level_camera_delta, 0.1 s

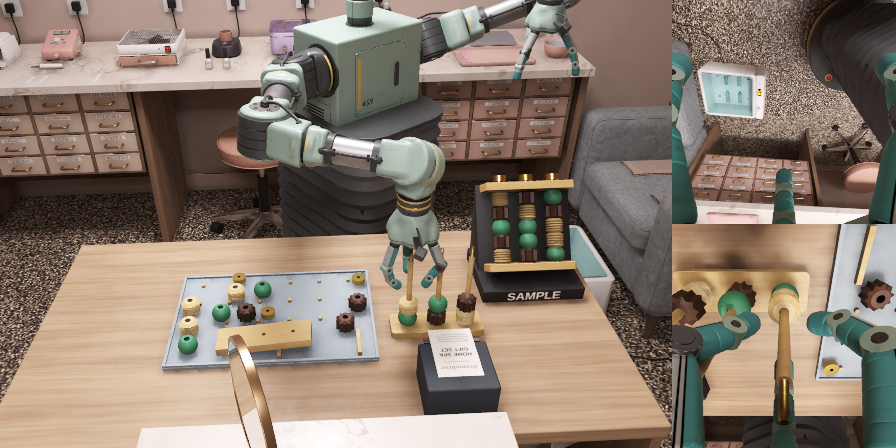R 124 729 941, 0 100 0, -89 0 47, 43, tips 0 -30 146, 26 15 147, -25 14 146. L 475 519 1476, 0 100 0, -78 0 -62, 142, tips 0 82 147, 71 -41 147, -71 -41 147. Base. Camera 859, -1 54 84, 100 2 0

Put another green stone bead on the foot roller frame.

R500449500500500500502t500500500i501501500m499501500 L500500500500500500500 B500500500
